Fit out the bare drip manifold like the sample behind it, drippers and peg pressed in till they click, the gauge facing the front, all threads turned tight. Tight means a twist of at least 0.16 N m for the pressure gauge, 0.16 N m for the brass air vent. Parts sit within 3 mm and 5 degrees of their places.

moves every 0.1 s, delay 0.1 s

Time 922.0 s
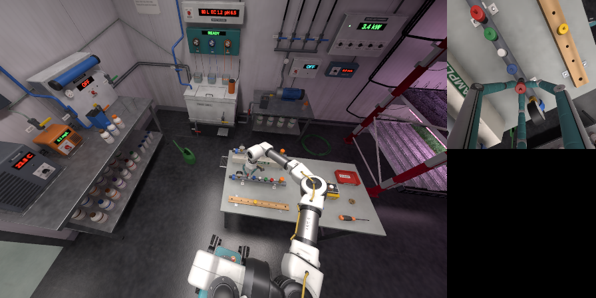C553 R549755376500600500407500463020t500481699i513507699m487508699e599655307

R499508499
R499506499
hold
hold
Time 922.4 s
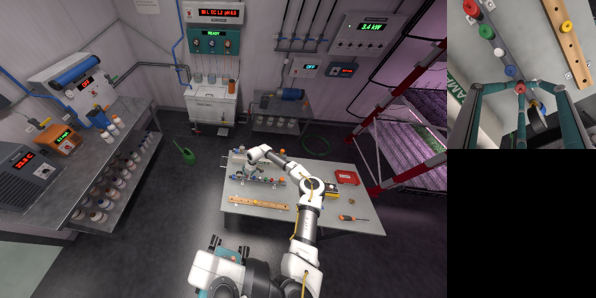C553 R549759376500600500407500463020t500481699i513507699m487508699e598657308

hold
hold
R499502500t500522492i469482485m529482486
R499505500t500536484i454473471m545473472
R499507500t500541480i448470465m550470466
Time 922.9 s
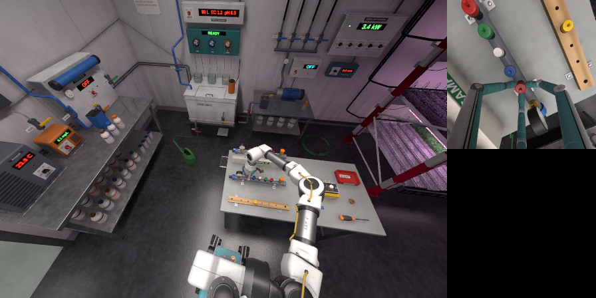C553 R549760376500600500407500463019t500482698i513507699m487508699e598658308

R499510500t500540481m549469467
R499512500
R499514499t500539482
R499516499i449470466m549470467
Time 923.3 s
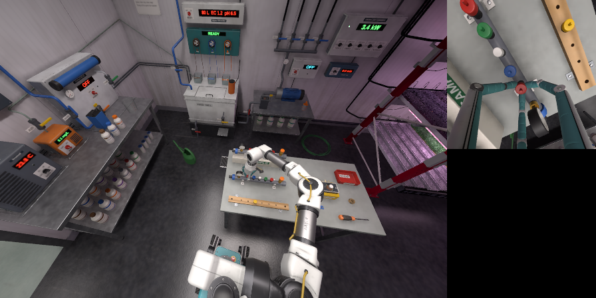C553 R549761377500600500407500463018t500483697i512508699m488508698e598658309

R499516500
R499516500
hold
hold
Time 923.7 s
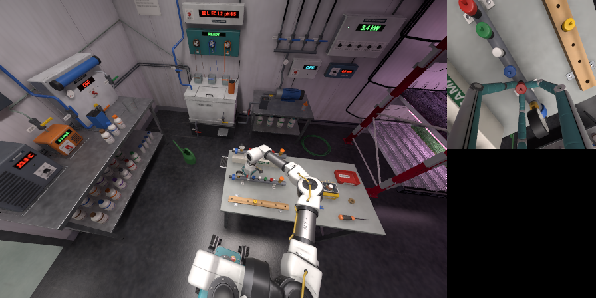C553 R549761378500600501407500463018t500483697i513508698m489508697e597659310

R499510499
R499505499
R499501499
R499498499
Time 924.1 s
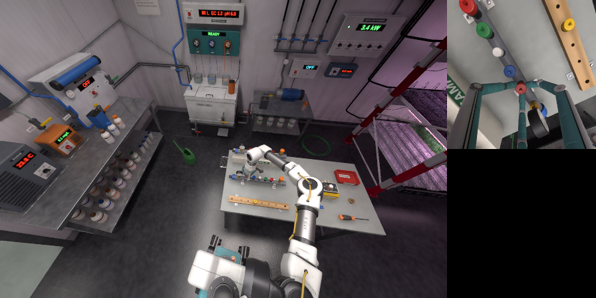C553 R549761378500600500407500463018t500483697i513508698m489509698e597659309

R499496499
R499496499
R499496499
hold
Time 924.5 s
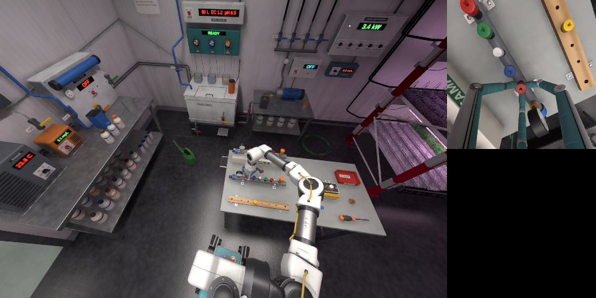C553 R549760376500600500407500463018t500483697i512508699m489509698e598658308

hold
R499497500t500521493i472483487m527483488
R499498500t500499500i500500501m500500501
Ri501500500m499500500
Rt500499499i501501499m499500499
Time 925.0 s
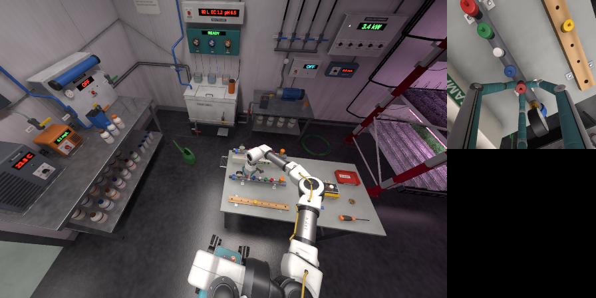C553 R549760376500600500407500463020t500482697i513508699m488509699e598658307

Rt500499500i500500499m499500499
R498497498t500498500i501500499m498501499
R499487493t500490501i510506499m489505500
R499476487502500500500t500483502i516509500m484508501
R501468476508500500500t500479502i518510501m482509502e528469482
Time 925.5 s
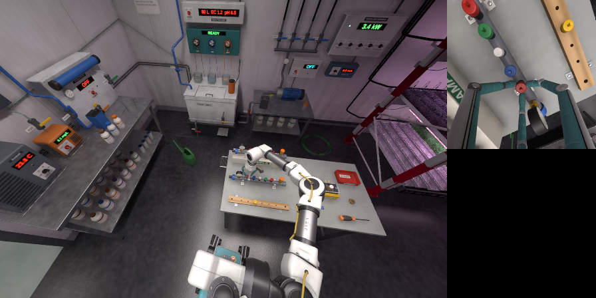C553 R549759375500600500407500463029t500477697i518511699m483511698e599657307

R501466466515500500500t500485501i512507501m487507501
R501468460520500500500t500494500m492504500
R500471459522500501500
R499476462523500501500
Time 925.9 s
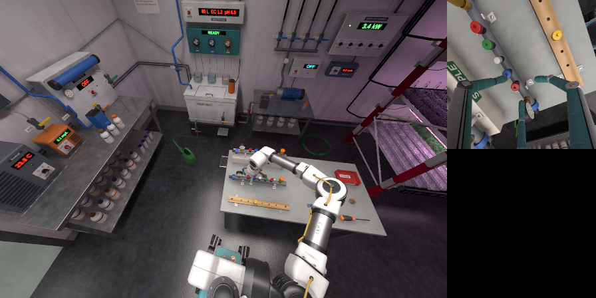C553 R550747367500599516407506463071t500457699i536521700m465521700e611643298

R499478463523500501500i501500500
R499479464524500500500
R499479463524500500500
R499478461524500500500e526508472
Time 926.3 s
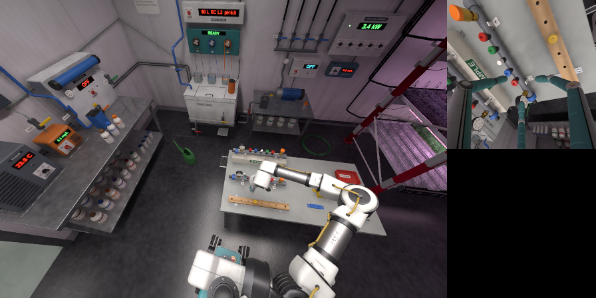C553 R550739357499591541407514466072t500457699i536521700m463521699e621634287

R499477461523500501500e530525470
R500482463518500501500e528533472
R500488469512500500500e524533476
R499494480506500500500
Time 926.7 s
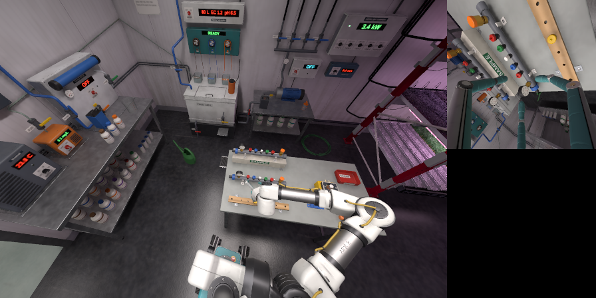C553 R551730344498574567407523472072t500457699i537521700m463521699e631640277

hold
R498499498
hold
hold
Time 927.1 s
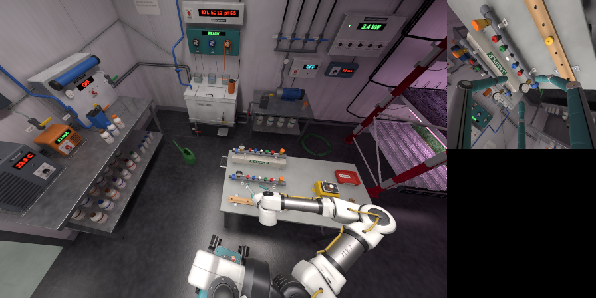C553 R551729339498570571407524473072t500457699i537521700m463521699e634645274

hold
hold
hold
hold
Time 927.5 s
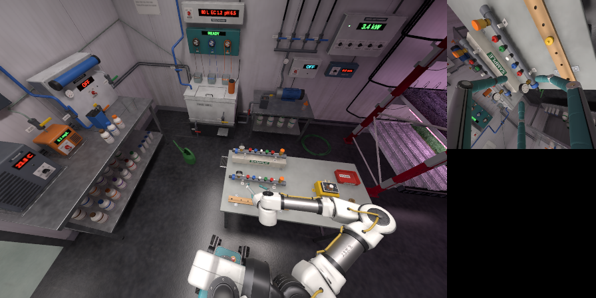C553 R551729339498570571407524473072t500457699i537521700m463521699e634645274

hold
hold
hold
hold
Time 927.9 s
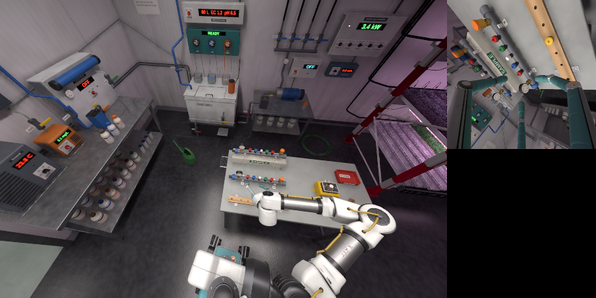C553 R551729339498570571407524473072t500457699i537521700m463521699e634645274

done
